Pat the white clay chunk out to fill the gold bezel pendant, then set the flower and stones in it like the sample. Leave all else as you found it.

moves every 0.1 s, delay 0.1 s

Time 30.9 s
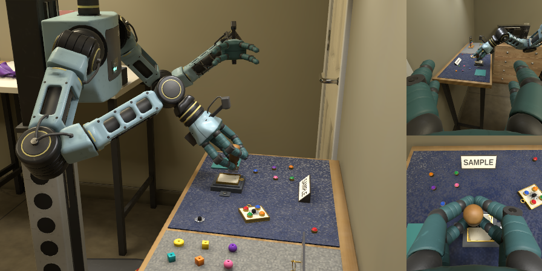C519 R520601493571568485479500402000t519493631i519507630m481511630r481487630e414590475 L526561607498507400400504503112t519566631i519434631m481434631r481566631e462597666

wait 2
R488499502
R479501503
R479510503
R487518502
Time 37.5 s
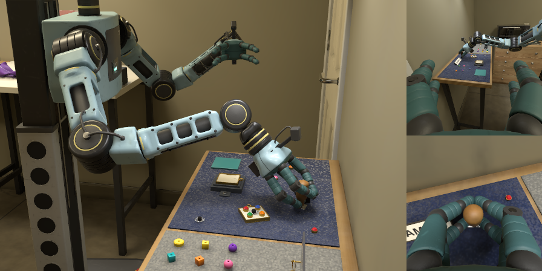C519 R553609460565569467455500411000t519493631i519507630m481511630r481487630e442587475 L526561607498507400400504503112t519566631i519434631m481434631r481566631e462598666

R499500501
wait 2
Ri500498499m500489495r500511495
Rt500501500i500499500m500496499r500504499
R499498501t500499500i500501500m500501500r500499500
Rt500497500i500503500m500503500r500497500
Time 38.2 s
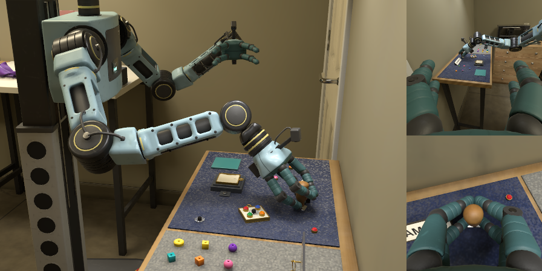C519 R553609460565569467455500411000t519493631i519507630m481512630r481486630e442587475 L526561607498507400400504503112t519566631i519434631m481434631r481566631e462598666

Rt500494500i500505500m500505500r500495500
Rt500482500i500516500m500517500r500484500
Ri500516501m500513501r500487501
Rm500507500r500494500
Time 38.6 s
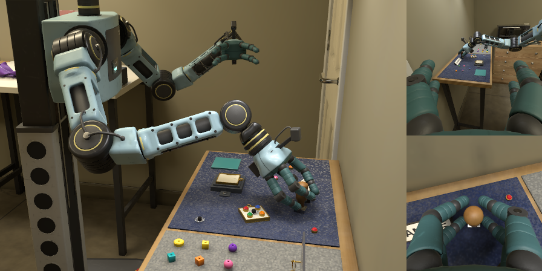C519 R553609460565569467455500411020t519481631i519517631m481522631r481477631e442587475 L526561607498507400400504503112t519566631i519434631m481434631r481566631e462598666

Rm500501500
hold
Rr500501500
Ri500501500
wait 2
R497498501
R494498503
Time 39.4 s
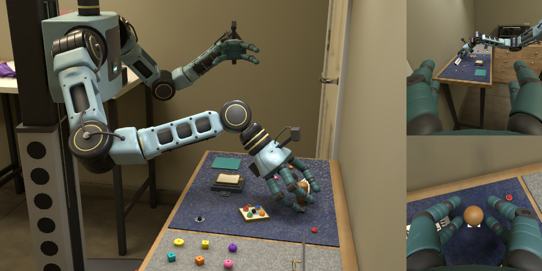C519 R553609460565569467455500411035t519474631i519526631m481526631r481474631e442587475 L526561607498507400400504503112t519566631i519434631m481434631r481566631e462598666

R490496505
R484495508
R478491511e484502496
R475485511501501501500
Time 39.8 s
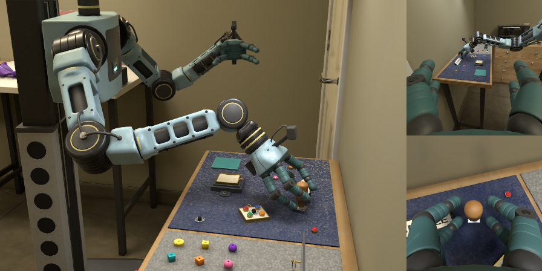C519 R550608461565568467455500411035t519474631i519526631m481526631r481474631e440587474 L526561607498507400400504503112t519566631i519434631m481434631r481566631e462598666

R473480510502502503500
R465482511503504504500
R457486511504505506500
R457489504504506507500e479497494
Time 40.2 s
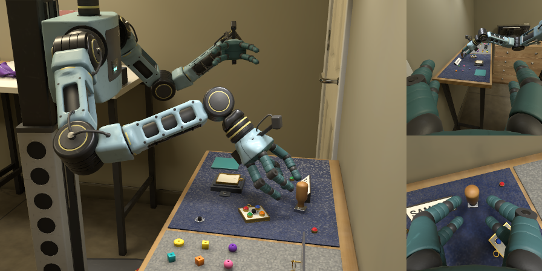C519 R542603464563570467454501411036t519474631i519526631m481526631r481474631e434586472 L526561607498507400400504503112t519566631i519434631m481434631r481566631e462598666

R465488493504506507500
R485488482504505507500
R502489476504505506500
R509492481
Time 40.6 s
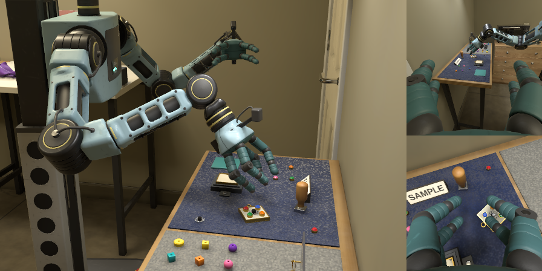C519 R530600464556576467448502415036t519474631i519526631m481526631r481474631e428585470 L526561607498507400400504503112t519566631i519434631m481434631r481566631e462598666

R507495489
hold
hold
hold
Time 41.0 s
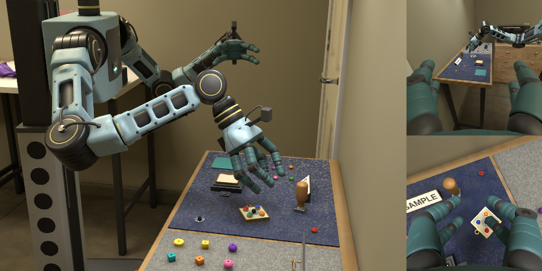C519 R533598459553579468446502416036t519474631i519526631m481526631r481474631e433582469 L526561607498507400400504503112t519566631i519434631m481434631r481566631e462598666

hold
Rt500498501i500502501m500502501r500498501
Rt500488503i500512503m500512503r500488503
Rt500474503i500526503m500526503r500474503
Rt500469500i500534500m500534500r500466500
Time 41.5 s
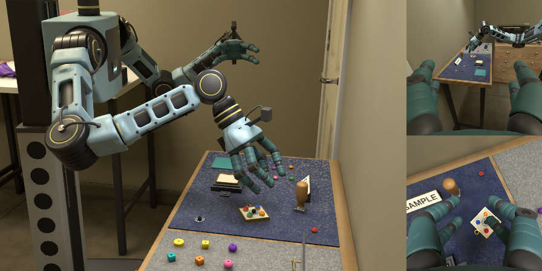C519 R533598458553579467446502416042t519470632i519529632m481529632r481471632e433582469 L526561607498507400400504503112t519566631i519434631m481434631r481566631e462598666

Rt500473497i500529497m500529497r500471497
Rt500484497m500518497
hold
hold
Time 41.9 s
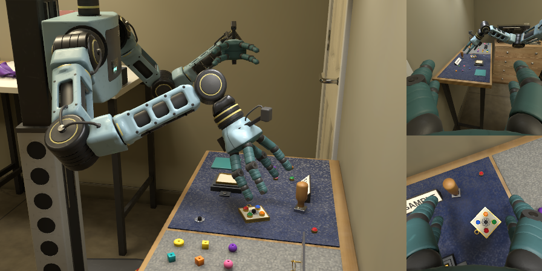C519 R533598459553579467446502416110t519436632i519562632m481563632r481437632e433582469 L526561607498507400400504503112t519566631i519434631m481434631r481566631e462598666

hold
R495500499500500501500t500512500i500489500m500488500r500512500
R492501498501501501500m500488500
R488502497502502502500t500511500i500489500m500489500r500512500
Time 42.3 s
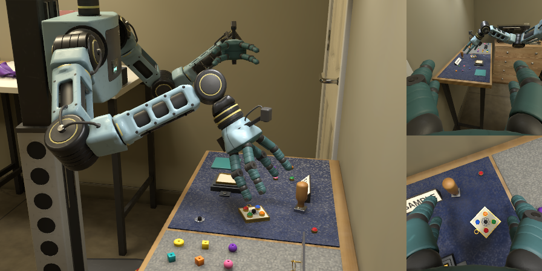C519 R532598458552579467445502416103t519441632i519560632m481560632r481440631e432582469 L526561607498507400400504503112t519566631i519434631m481434631r481566631e462598666

R486503496502502503500t500510499i500490499m500490499r500511499
R483503495502503503500t500511498i500490499m500490499r500511497
R481503494502503504500t500511493i500490495m500489495r500512491
R479504493503504504500t500515485i500488488m500488488r500516485
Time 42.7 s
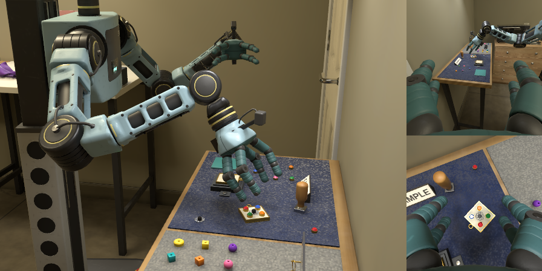C519 R528599457549581468443502418076t519455630i519547631m481547631r481455630e430582469 L526561607498507400400504503112t519566631i519434631m481434631r481566631e462598666

R477505492503504505500t500515484i500483483m500483483r500516484
R477505492503504505500t500512487i500486485m500486485r500512487
R476505492503504505500t500508492i500490489m500490489r500508491
R476505492503504505500t500508496i500492493m500492493r500508495e490505503
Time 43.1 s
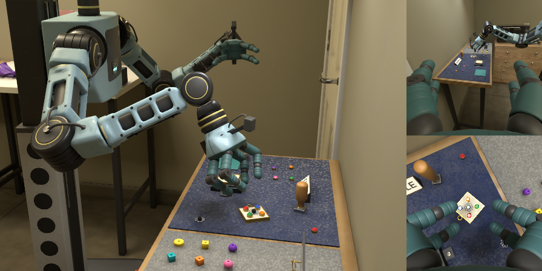C519 R521601454544584469440502420041t519473613i519529615m481529615r481472613e426583469 L526561607498507400400504503112t519566631i519434631m481434631r481566631e462598666

R476505492503504505500t500502498i500493496m500493496r500502498
R476505492503505505500t500502499i500498498m500498498r500502499
R476506492503505505500t500502499i500498499m500497499r500502499
R476507492503504505500i500497498m500497498r500503498
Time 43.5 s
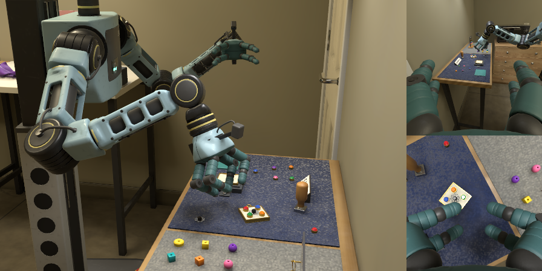C519 R513603451538588471436502423030t519477610i519523610m481523610r481476610e422584470 L526561607498507400400504503112t519566631i519434631m481434631r481566631e462598666

R477507493503504505500t500504498i500494497m500494497r500506497
R479508494503504505500t500501500i500499500m500499500r500501500
R482509495503504505500t500499500
R485509495502503504500
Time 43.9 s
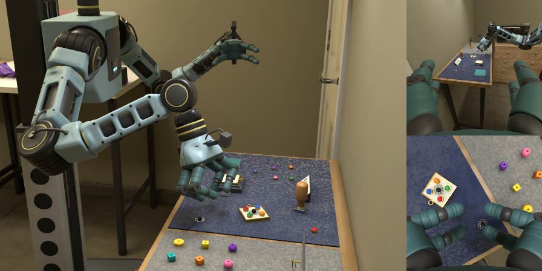C519 R506606449532591472433501426024t519480609i519520608m481520608r481480608e418586471 L526561607498507400400504503112t519566631i519434631m481434631r481566631e462598666

R488510496502503503500
R492510498501502503500
R495509499501502502500
hold
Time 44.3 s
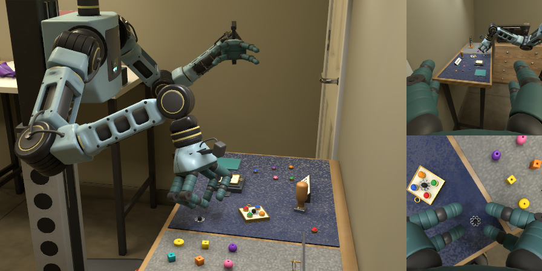C519 R502609448528592474430500428026t519479609i519521609m481521609r481479609e416586472 L526561607498507400400504503112t519566631i519434631m481434631r481566631e462598666

hold
hold
R499500501
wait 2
R500507500
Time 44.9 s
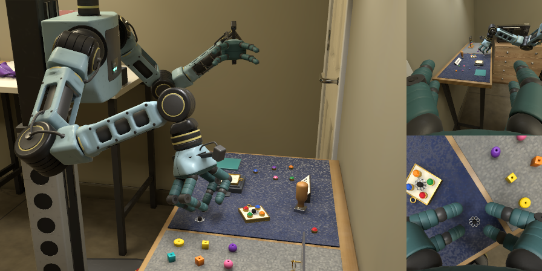C519 R502611447527593474430500429026t519479609i519521609m481521609r481479609e416587472 L526561607498507400400504503112t519566631i519434631m481434631r481566631e462598666

R500513499
R500516499
R500514500500500500500e500505504
R500509501
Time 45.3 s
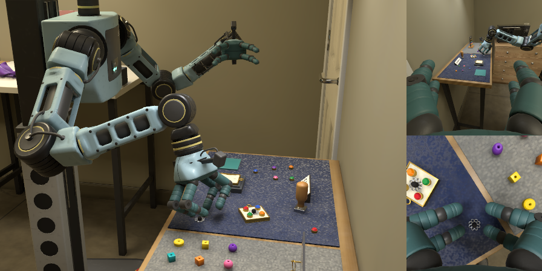C519 R502614447527593474430500429026t519479609i519521609m481521609r481479609e416587472 L526561607498507400400504503112t519566631i519434631m481434631r481566631e462598666

R499505501
R499502501
hold
hold
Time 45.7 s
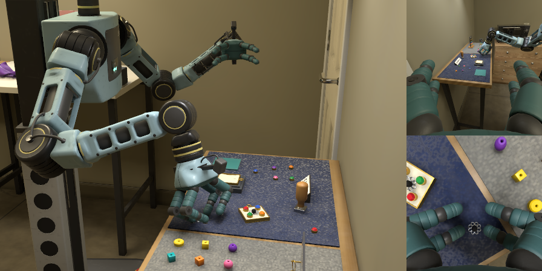C519 R502617447527593474430500429026t519479609i519521609m481521609r481479609e415588473 L526561607498507400400504503112t519566631i519434631m481434631r481566631e462598666

hold
Rt500505500i500495500m500495500r500505500
hold
Rt500505500i500495500m500495500r500505500
Rt500505500i500495500m500495500r500505500
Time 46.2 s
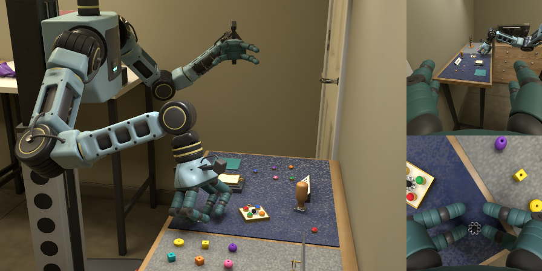C519 R503617447527593474430500429018t519483609i519517609m481517609r481483609e415588473 L526561607498507400400504503112t519566631i519434631m481434631r481566631e462598666

Rt500505500i500495500m500495500r500505500
Rt500505500i500495500m500495500r500505500
Rt500505500i500495500m500495500r500505500
Rt500505500i500495500m500500499r500500499
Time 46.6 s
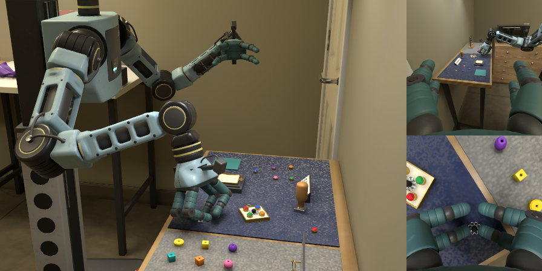C519 R502617447527593474430500429007t519489609i519512609m481513610r481487610e415588473 L526561607498507400400504503112t519566631i519434631m481434631r481566631e462598666

Rt500505500i500495500m500500499r500500499
Rt500505500i500495500
Rt500500499i500499499m500497499r500502499
Ri500499498m500496498r500504498
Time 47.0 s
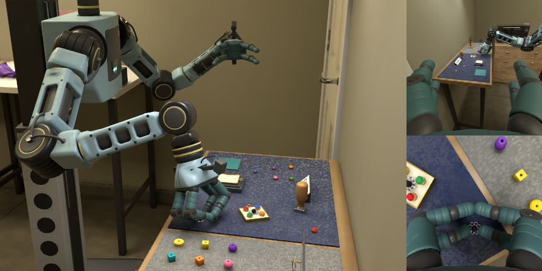C519 R503617447527593474430500429000t519493609i519507609m481513610r481487609e415588473 L526561607498507400400504503112t519566631i519434631m481434631r481566631e462598666

hold
Rt500501499i500498498m500496497r500505497
Rt500503499i500496497m500493496r500507496
hold
Rt500500499i500499499m500496497r500504497
R499496501t500499500i500501500m500497498r500504498
R499491501i500500499
R500482503500497500500i500499500
R502473507500495500500t500502499i500497498m500494496r500506496
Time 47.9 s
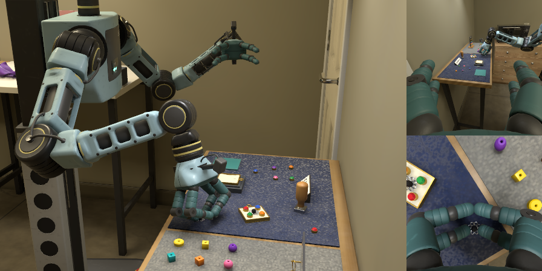C519 R502616447527593474430500429000t519493608i519507608m481513610r481487609e416588473 L526561607498507400400504503112t519566631i519434631m481434631r481566631e462598666

R507469520500491500500i500496498m500493496r500507496e508485489
R513470534500489500500e511480485
R518479547500487500500t500500501i500501500m500496498r500503498
R521489555500486500500i500501500
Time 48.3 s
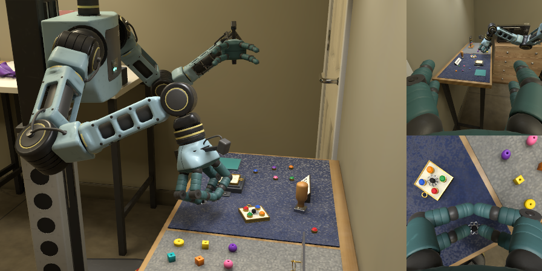C519 R505607452529593476436500423000t519493608i519506607m481513610r481487610e418584470 L526561606498507400400504503112t519566631i519434631m481434631r481566631e462597666

R522495559501486500500
R522498560501486500500t500501499i500498499m500495497r500505497
R521499559501486500500t500502497i500496497m500493495r500507495e528494499
R520501557501487499500t500502498e529499503
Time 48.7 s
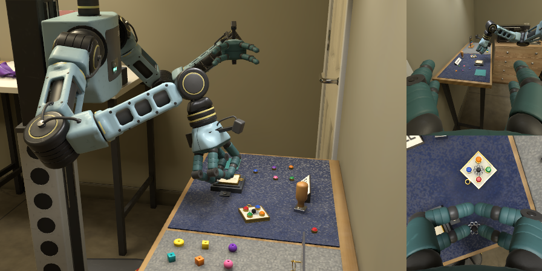C519 R512605470531593480448499415000t519493609i519507608m481513610r481487610e424579467 L526561607498507400400504503112t519566631i519434631m481434631r481566631e463598666

R517503549501488499500t500501500i500499499m500495497r500505497e526504506
R514504539501491499500t500500501i500500501m500497498r500504498
R508504524501494500500
R504502513
